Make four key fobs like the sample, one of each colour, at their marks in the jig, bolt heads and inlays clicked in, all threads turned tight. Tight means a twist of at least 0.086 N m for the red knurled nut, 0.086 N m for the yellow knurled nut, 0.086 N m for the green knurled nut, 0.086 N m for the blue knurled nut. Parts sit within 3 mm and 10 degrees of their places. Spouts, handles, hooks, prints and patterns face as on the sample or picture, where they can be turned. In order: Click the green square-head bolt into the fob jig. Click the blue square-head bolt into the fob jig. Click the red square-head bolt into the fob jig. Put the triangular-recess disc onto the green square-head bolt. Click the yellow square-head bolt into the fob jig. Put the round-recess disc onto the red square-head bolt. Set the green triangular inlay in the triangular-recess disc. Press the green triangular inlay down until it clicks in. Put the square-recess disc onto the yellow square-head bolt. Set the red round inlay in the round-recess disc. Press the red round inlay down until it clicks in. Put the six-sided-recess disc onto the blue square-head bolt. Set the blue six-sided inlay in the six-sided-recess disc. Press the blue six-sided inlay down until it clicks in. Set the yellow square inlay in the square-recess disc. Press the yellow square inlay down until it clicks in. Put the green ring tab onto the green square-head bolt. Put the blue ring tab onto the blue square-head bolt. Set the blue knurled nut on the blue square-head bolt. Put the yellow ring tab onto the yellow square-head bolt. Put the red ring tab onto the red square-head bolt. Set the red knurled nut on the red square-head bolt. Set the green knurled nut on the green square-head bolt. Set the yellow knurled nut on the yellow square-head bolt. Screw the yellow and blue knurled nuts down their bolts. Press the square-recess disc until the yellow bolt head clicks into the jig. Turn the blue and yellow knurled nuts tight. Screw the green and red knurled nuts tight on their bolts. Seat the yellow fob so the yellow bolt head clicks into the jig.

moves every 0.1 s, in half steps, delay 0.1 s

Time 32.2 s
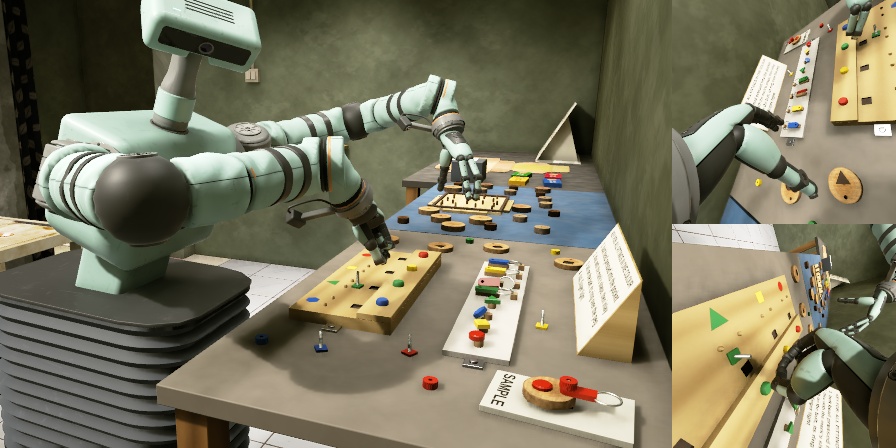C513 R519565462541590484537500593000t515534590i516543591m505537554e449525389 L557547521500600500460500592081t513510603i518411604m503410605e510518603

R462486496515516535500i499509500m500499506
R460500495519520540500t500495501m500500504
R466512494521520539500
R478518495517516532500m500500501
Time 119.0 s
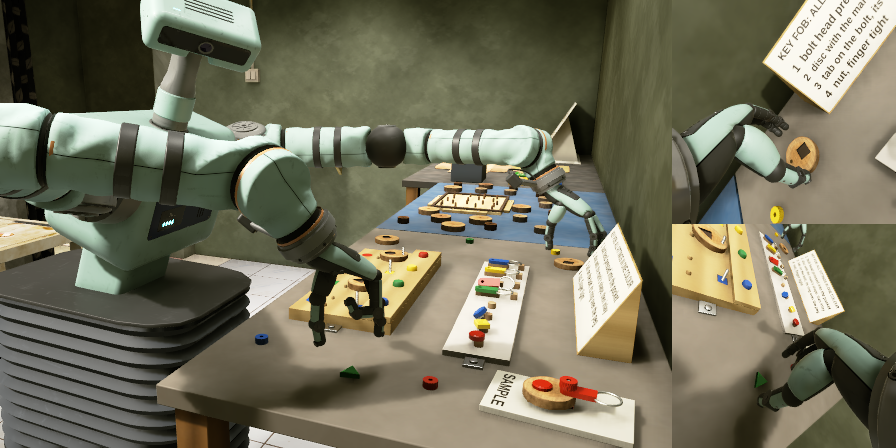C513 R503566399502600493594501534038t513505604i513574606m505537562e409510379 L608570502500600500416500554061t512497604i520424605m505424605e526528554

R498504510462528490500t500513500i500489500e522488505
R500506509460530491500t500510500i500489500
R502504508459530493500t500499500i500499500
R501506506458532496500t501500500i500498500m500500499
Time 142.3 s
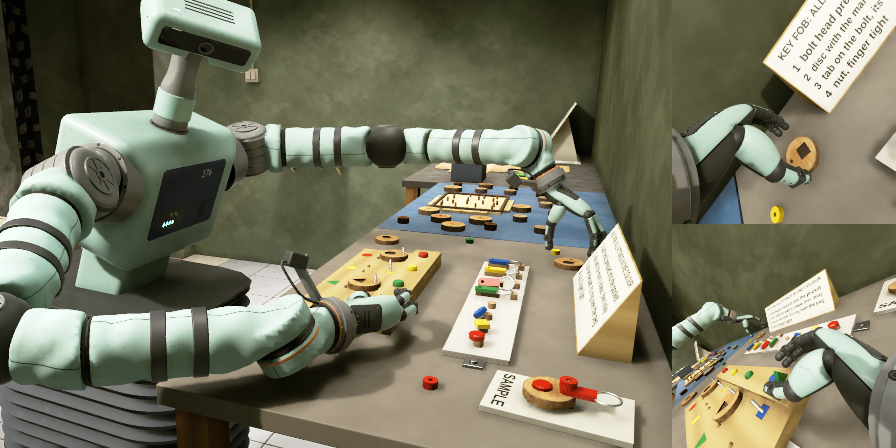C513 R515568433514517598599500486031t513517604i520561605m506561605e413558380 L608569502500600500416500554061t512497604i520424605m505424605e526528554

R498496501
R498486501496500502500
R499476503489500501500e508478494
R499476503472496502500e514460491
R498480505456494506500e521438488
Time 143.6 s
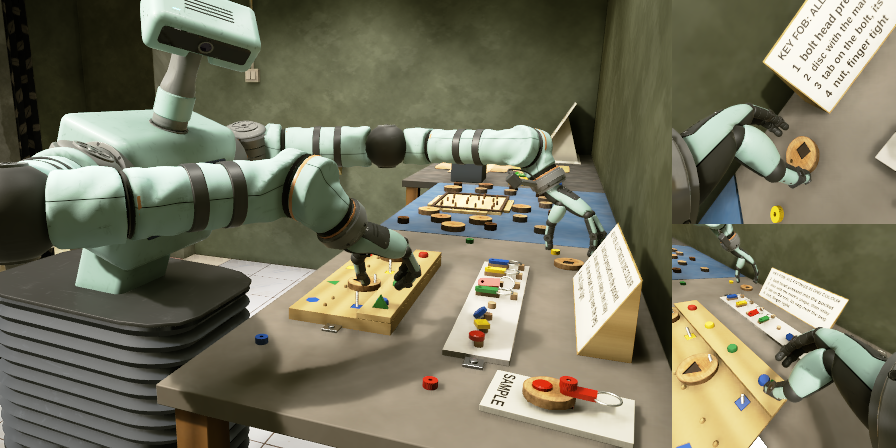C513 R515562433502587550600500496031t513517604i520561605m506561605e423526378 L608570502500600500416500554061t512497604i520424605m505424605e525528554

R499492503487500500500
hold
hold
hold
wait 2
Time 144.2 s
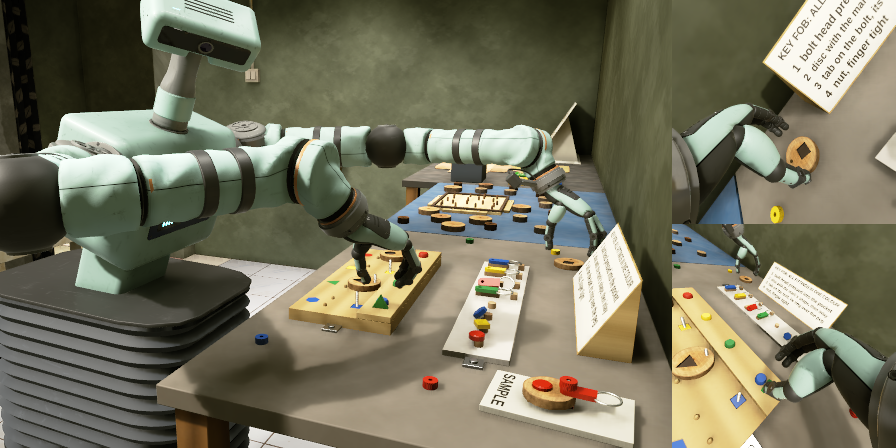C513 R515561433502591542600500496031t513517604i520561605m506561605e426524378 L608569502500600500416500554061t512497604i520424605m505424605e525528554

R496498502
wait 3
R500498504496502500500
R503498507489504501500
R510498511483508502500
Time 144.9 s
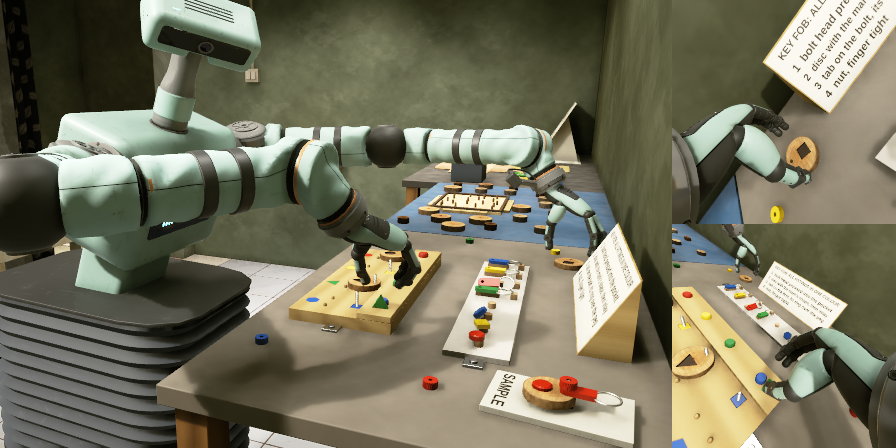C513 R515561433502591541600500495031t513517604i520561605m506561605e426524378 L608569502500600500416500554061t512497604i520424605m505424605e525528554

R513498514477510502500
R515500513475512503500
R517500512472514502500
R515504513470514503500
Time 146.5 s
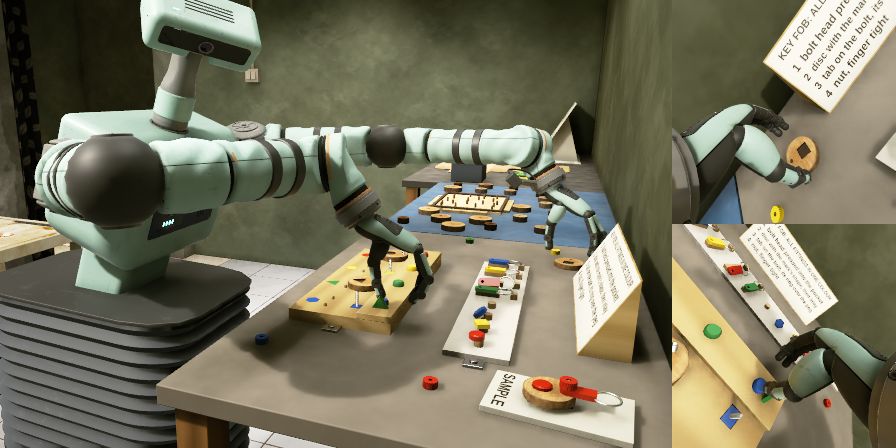C513 R520567434500600500597500476031t513517604i520561605m506561605e444520386 L608569502500600500416500554061t512497604i520424605m505424605e525528554

R495494494
R496488497
R498482501500502500500
R494480501500510500500
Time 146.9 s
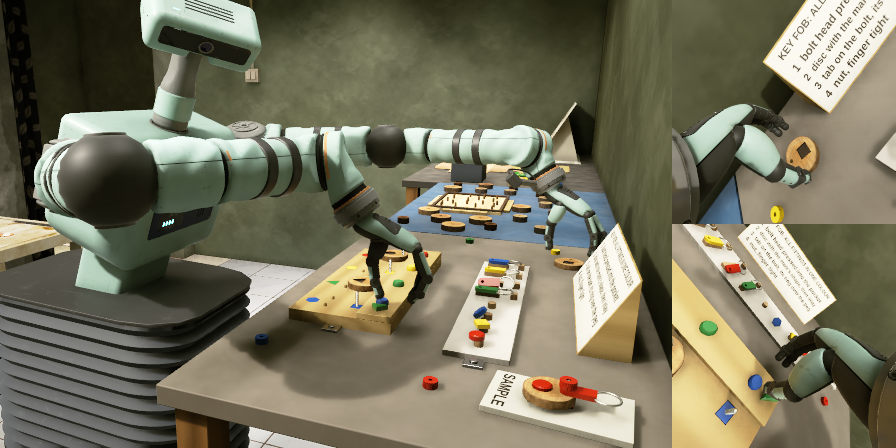C513 R520566433501600500597499476031t513517604i520561605m506561605e443520386 L608569502500600500416500554061t512497604i520424605m505424605e526528554

R489480501500520500500
R484486499500524500500
R479492497500526500500
R479494497500524500500
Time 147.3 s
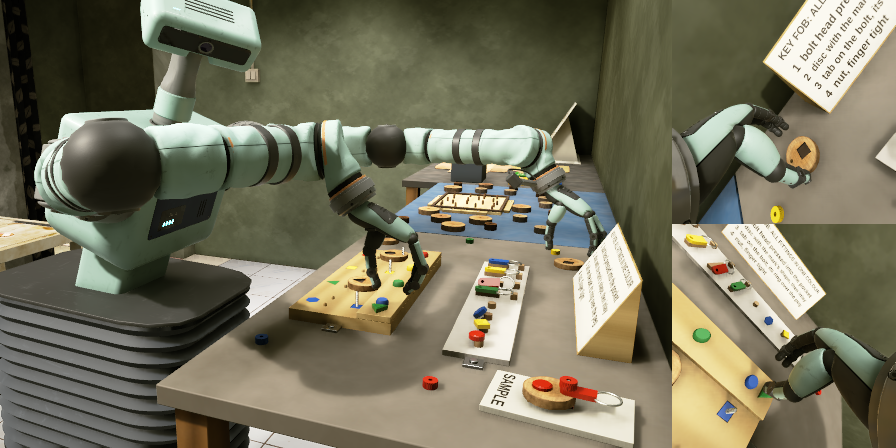C513 R518563433501600500593500464031t513517604i520561605m506561605e444517387 L608569502500600500416500554061t512497604i520424605m505424605e525528554

R481496498500522500500
R484496499500516500500
R488498499499510503500
R493496499499506503500
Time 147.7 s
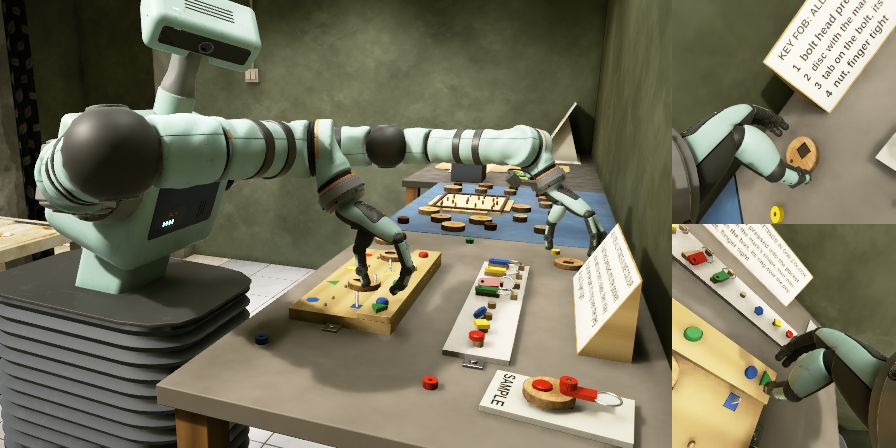C513 R514563432501600500586499449031t513517604i520561605m506561605e444514387 L608569502500600500416500554061t512497604i520424605m505424605e525528554

R498496501500502500500
hold
hold
R495498503500508500500t500502500
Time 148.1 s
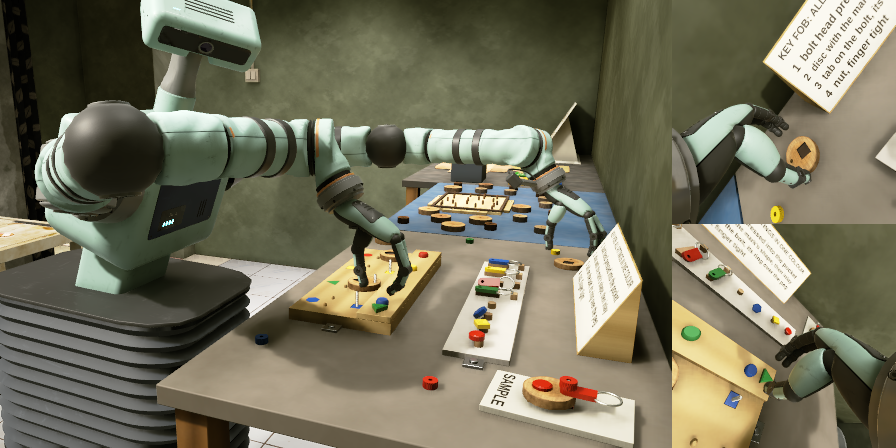C513 R513563432500600500585500447031t513517604i520561605m506561605e444513388 L608570502500600500416500554061t512497604i520424605m505424605e525528554

R494498505500518500500t500501500m500499500
R495498504500528500500
R498498501500534500500
R498498501500530500500
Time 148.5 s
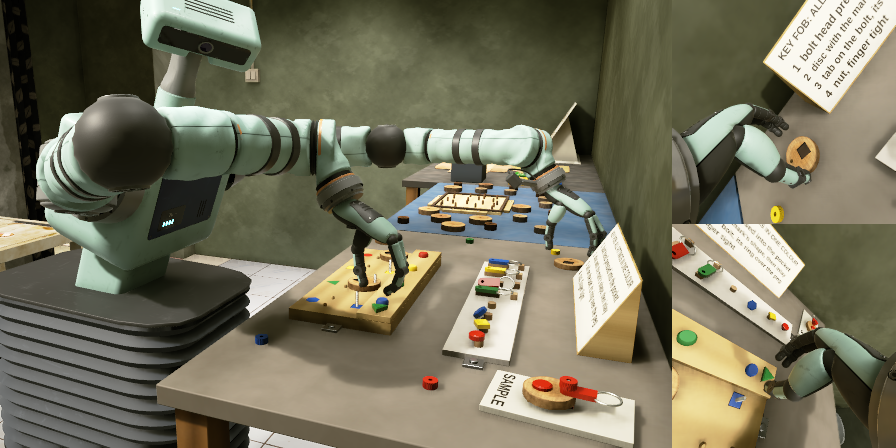C513 R513563433500600500577500437030t513518604i520561605m506561605e447511390 L608569502500600500416500554061t512497604i520424605m505424605e525528554

R498498501500522500500
hold
hold
hold
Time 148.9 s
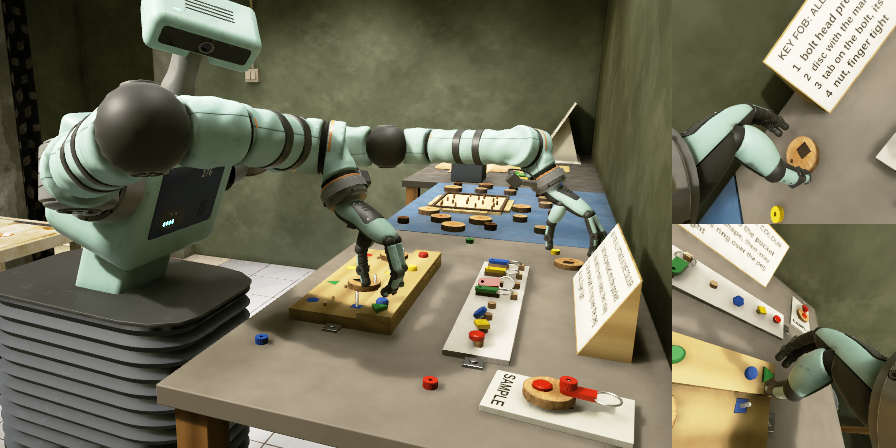C513 R513563433500600500566500425030t513518604i520561605m506561605e450509393 L608569502500600500416500554061t512497604i520424605m505424605e525528554

hold
R498504501
R498512501
R498518501
R498522501
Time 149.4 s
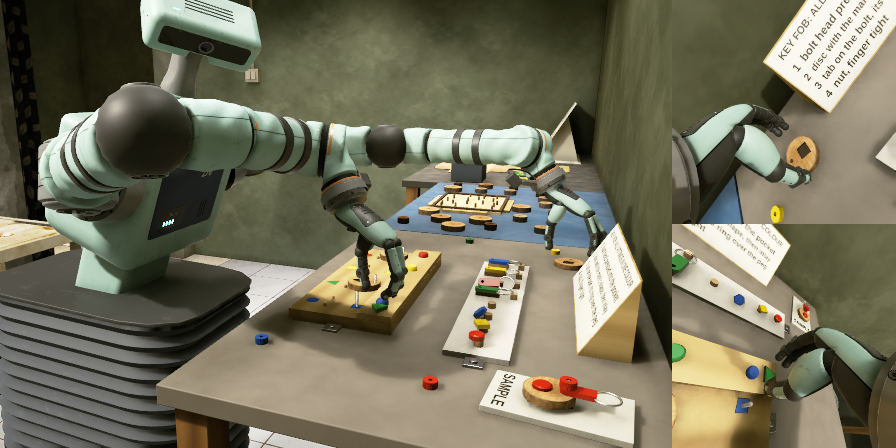C513 R513565433500600500566500425030t513518604i520561605m506561605e450509393 L608569502500600500416500554061t512497604i520424605m505424605e525528554

R498518501
R498510501
R498504501
hold
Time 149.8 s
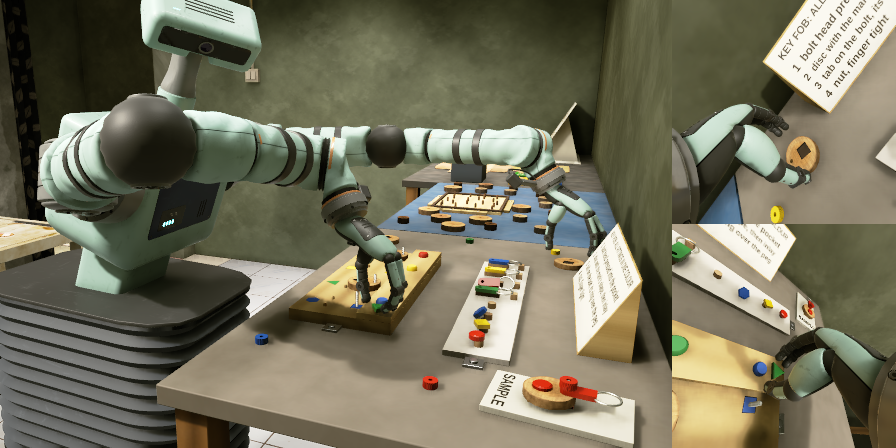C513 R513569433500600500566500425030t513518604i520561605m506560605e451512393 L608570502500600500416500554061t512497604i520424605m505424605e526528554

hold
Rt500502500i500498500m500498500
Rt500505500i500496500m500495500
hold
Rt500505500i500496500m500495500
Rt500504500i500496500m500495500
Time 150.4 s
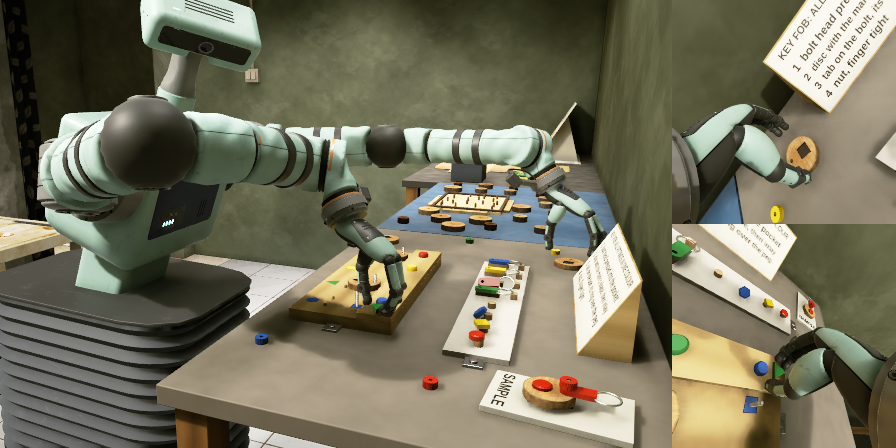C513 R513569433500600500566500425023t513522604i520558605m506557605e451512393 L608569502500600500416500554061t512497604i520424605m505424605e525528554

Rt500504500i500496500m500495500
Rt500504500i500496500m500495500
Rt499500500i499495500m500501500
Rt500503499i499500500m499499499
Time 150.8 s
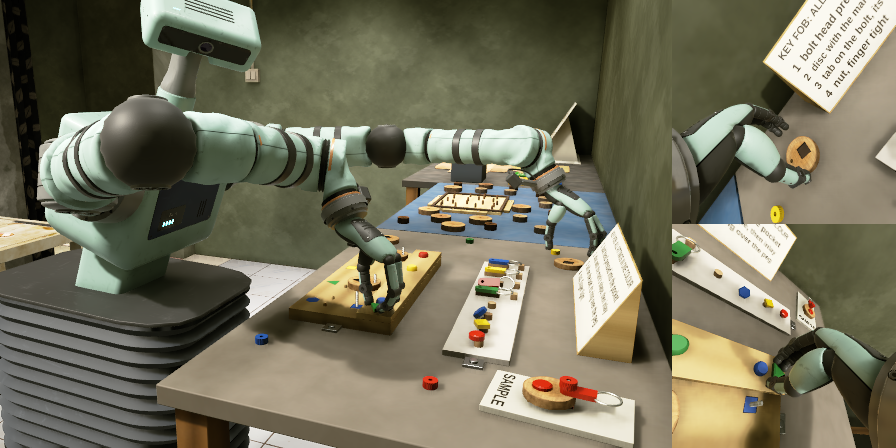C513 R513569433500600500566500425017t513524605i521554605m506552606e451512393 L608569502500600500416500554061t512497604i520424605m505424605e525528554

hold
hold
hold
hold
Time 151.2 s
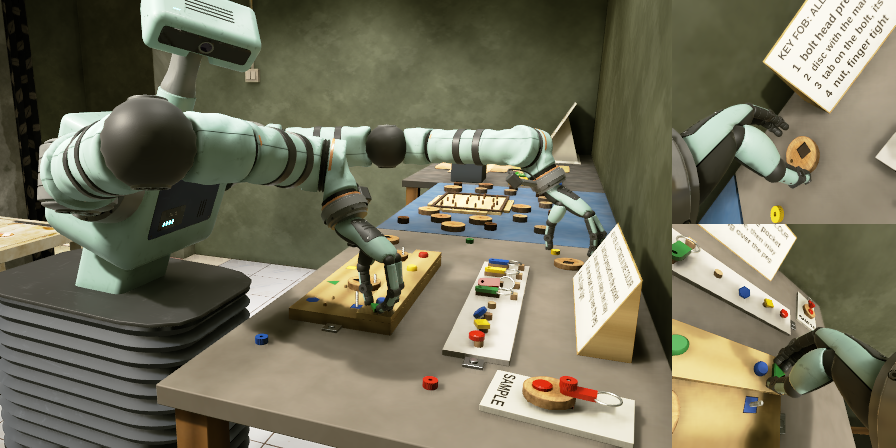C513 R513569433500600500566500425017t513524605i520554605m505553605e451512393 L608570502500600500416500554061t512497604i520424605m505424605e525528554

hold
R497498499
hold
hold
R498484501499494498500
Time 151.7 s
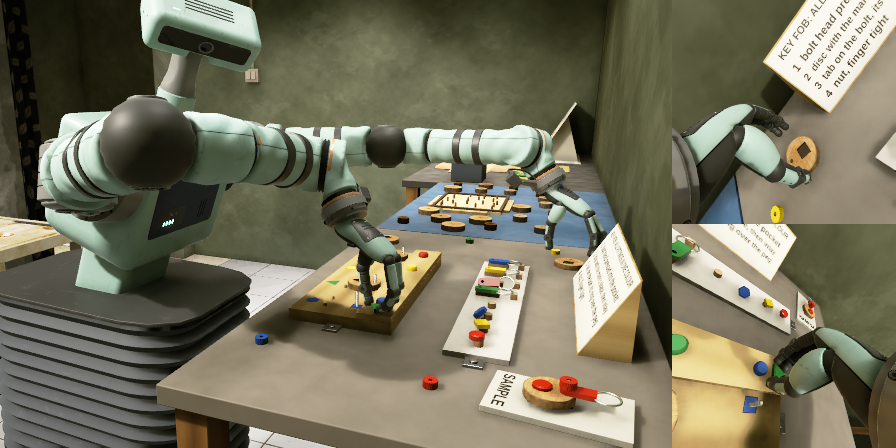C513 R513569433500600500566500425017t513524605i520554605m505553605e451512393 L608569502500600500416500554061t512497604i520424605m505424605e525528554

R498472501499486498500
R496470506500470500500
R494474512500454500500
R495476518500444500500
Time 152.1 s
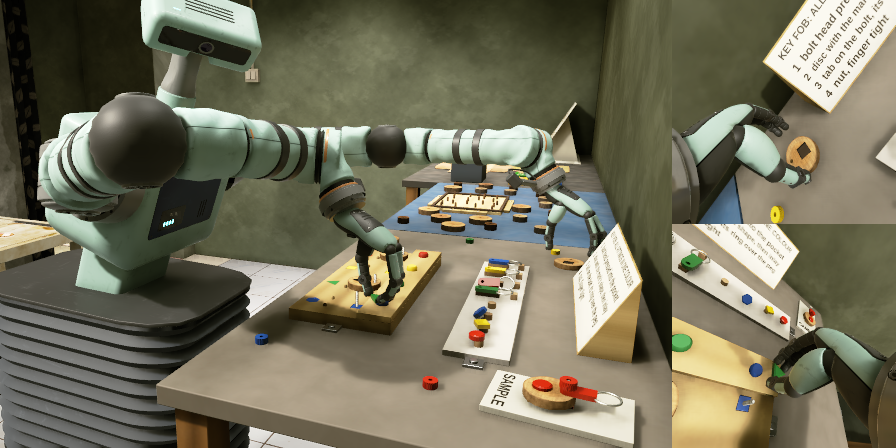C513 R513565433500600500575500433017t513524605i520554605m505553605e448512391 L608570502500600500416500554061t512497604i520424605m505424605e526528554

R495480522500442500500
R494484525500440500500t499502500
R493488528500438500500
R494490529500438500500
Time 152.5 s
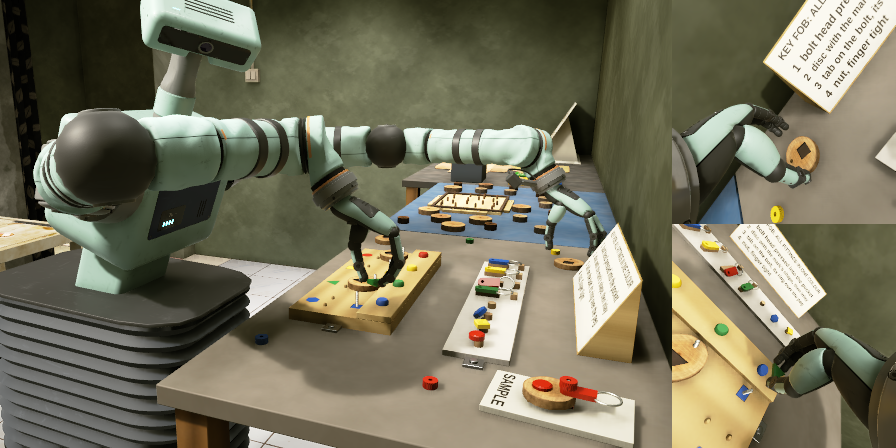C513 R512561438500600500596500472017t513524605i520554605m505553605e442515386 L608569502500600500416500554061t512497604i520424605m505424605e525528554

R494492529500438500500
R494494529500438500500
R494496529500440500500
R492496530500440500500
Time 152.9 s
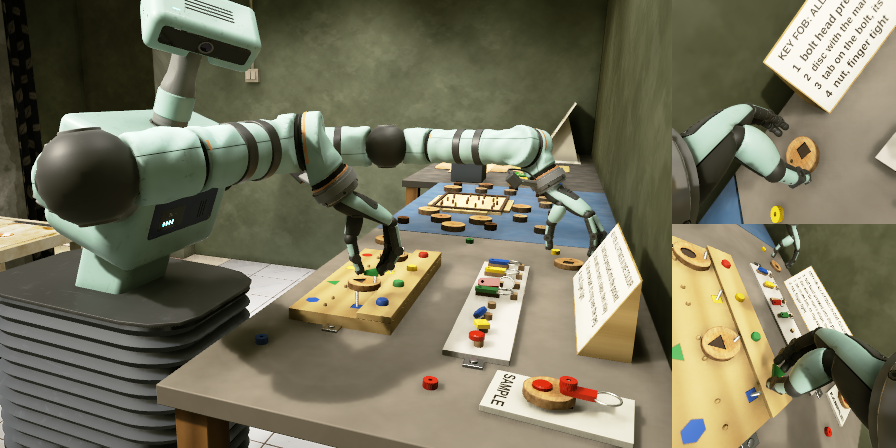C513 R511560444500600500598500518017t512524605i520554605m505553605e439520384 L608569502500600500416500554061t512497604i520424605m505424605e525528554

R492498530501438502500
R494498529500438500500
R494500529502438499500
R494500529500438500500
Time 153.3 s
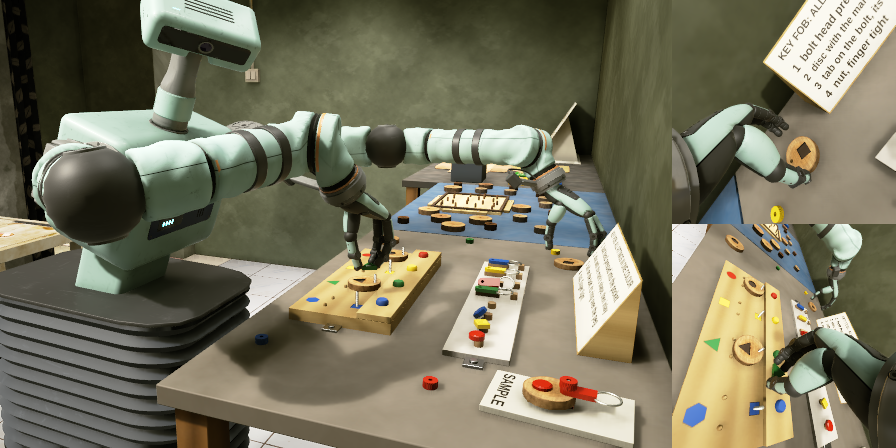C513 R510560451500600500576500565017t512524605i520554605m505553605e442525385 L608569502500600500416500554061t512497604i520424605m505424605e525528554

R494500529500438500500
R492504530500438500500
R494506529500438500500
R495510527500440500500
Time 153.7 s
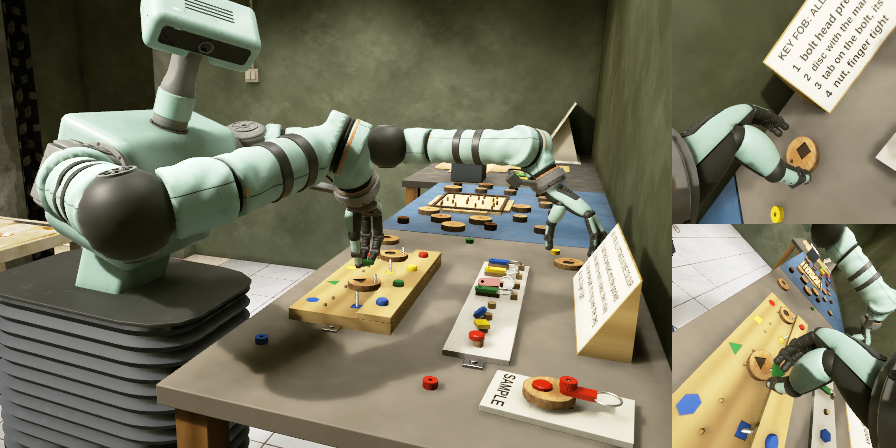C513 R509561458500600500538500593017t512524605i520554605m505553605e450531389 L608569502500600500416500554061t512497604i520424605m505424605e526528554

R494512525500442500500
R495514518499446498500
R496516511499452498500
R496514506500464500500
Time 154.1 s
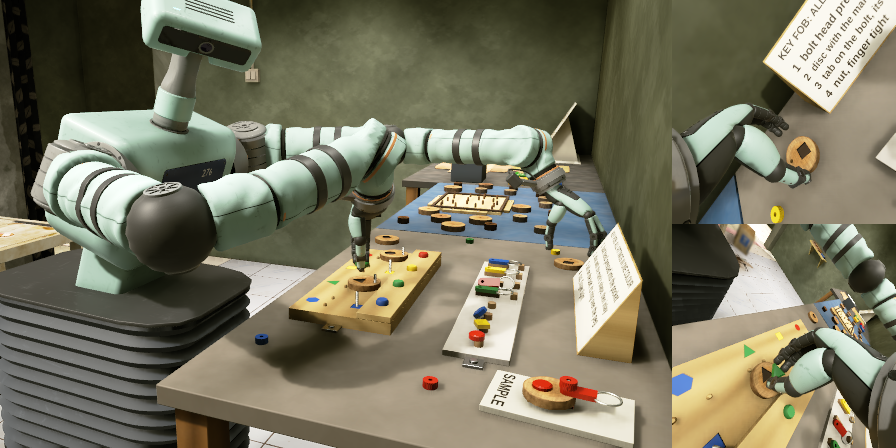C513 R509564462500600500500500600017t512524605i520554605m505553605e456534394 L608570502500600500416500554061t512497604i520424605m505424605e525528554

R498508501500476500500
R498502501
hold
hold
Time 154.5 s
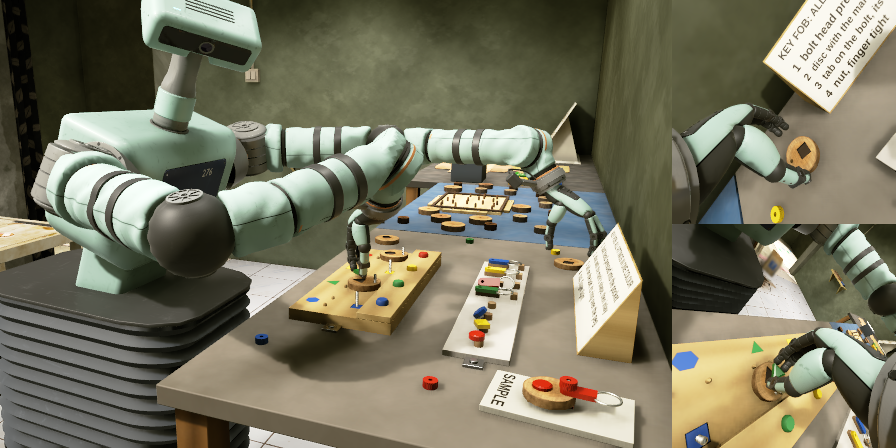C513 R509567463500600500480500598017t512524605i520554605m505553605e459536397 L608570502500600500416500554061t512497604i520424605m505424605e526528554

R497498499500500500500
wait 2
R497496499499500498500
R496496497
R496498497
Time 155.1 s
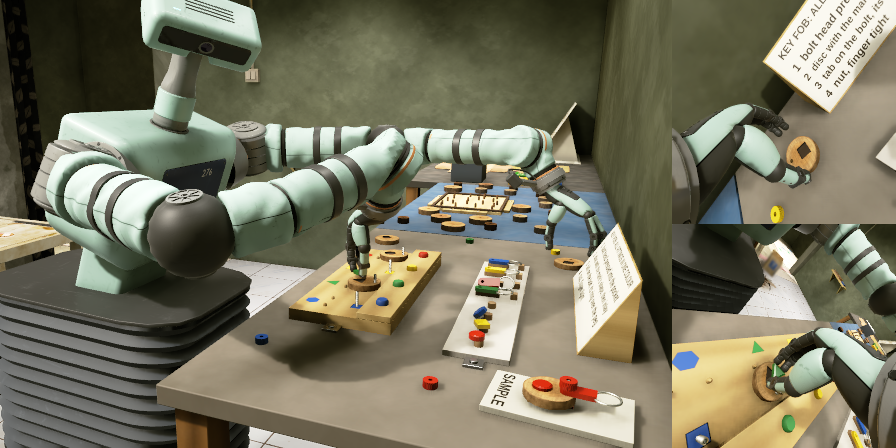C513 R509567463500600500480500598017t512524605i520554605m505553605e459536397 L608570502500600500416500554061t512497604i520424605m505424605e525528554

R496500500498498501500
R496502502
R498504501500500500500
R497506499
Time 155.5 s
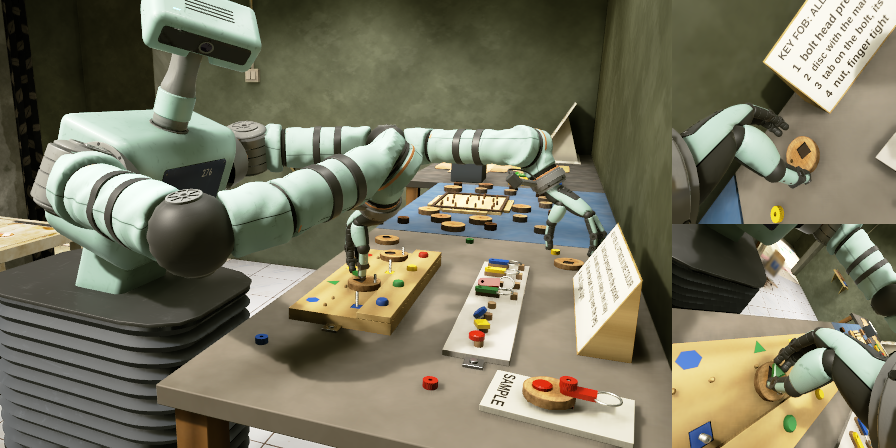C513 R508568462500600499479501598017t512524605i520554605m505553605e459536397 L608569502500600500416500554061t512497604i520424605m505424605e525528554

R497506499
hold
hold
hold
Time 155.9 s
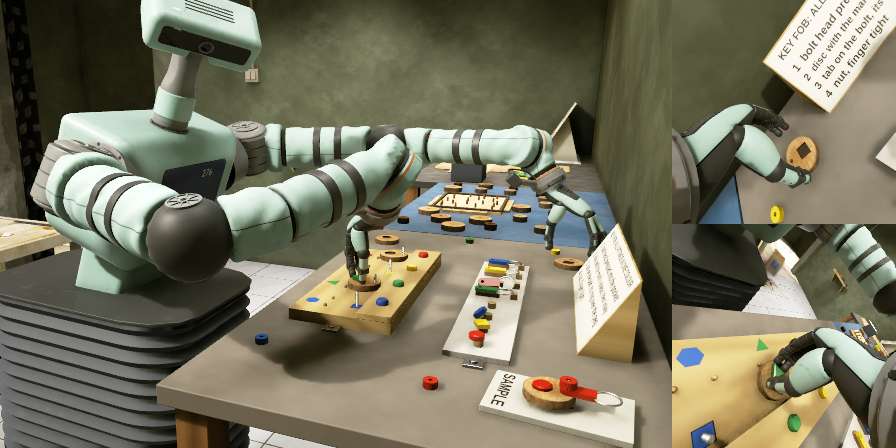C513 R508569462500600499480501598017t512524605i520554605m505553605e459537397 L608570502500600500416500554061t512497604i520424605m505424605e525528554

Rt500501500m500499500
Rt500499500m500499500
Ri500501500m500501500
Rt500498500i500502500m500502500
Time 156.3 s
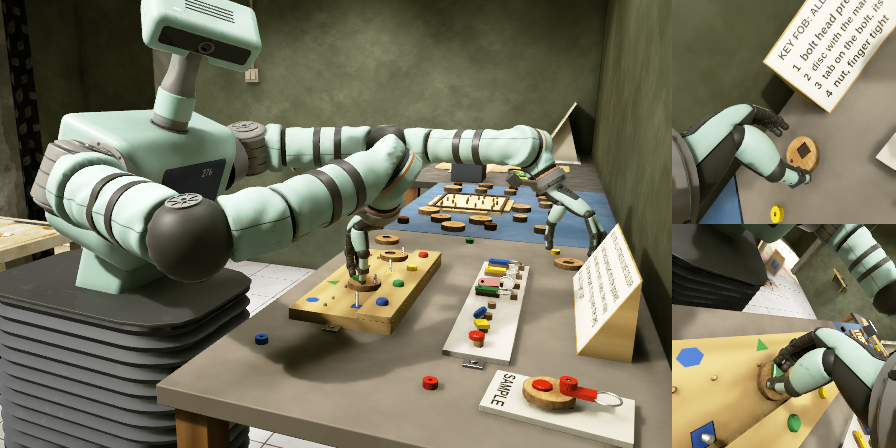C513 R508569462500600499480501598018t512523605i520554605m505553605e459537397 L608569502500600500416500554061t512497604i520424605m505424605e525528554

Rt500498500i500503500m500503500
Rt500496500i500504500m500504500
Rt500495500i500505500m500506500
hold
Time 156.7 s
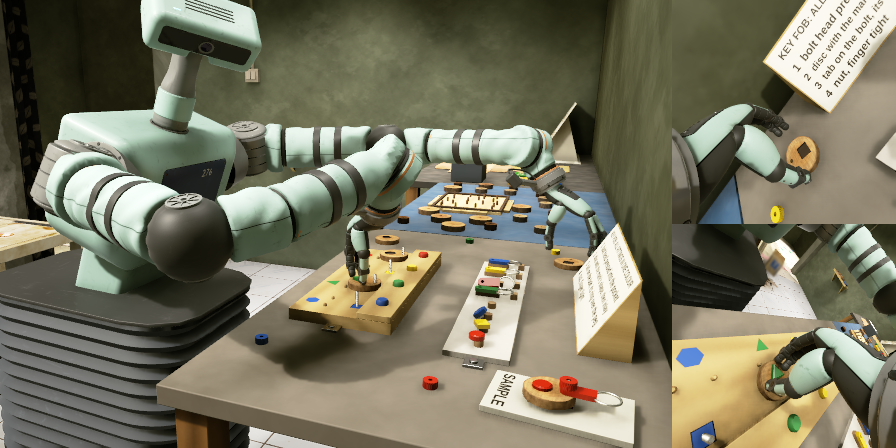C513 R508569462500600499480501598026t512519605i520559605m505558605e459537397 L608569502500600500416500554061t512497604i520424605m505424605e525528554

Rt500498500i500502500
hold
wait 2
R498492501
R497482504
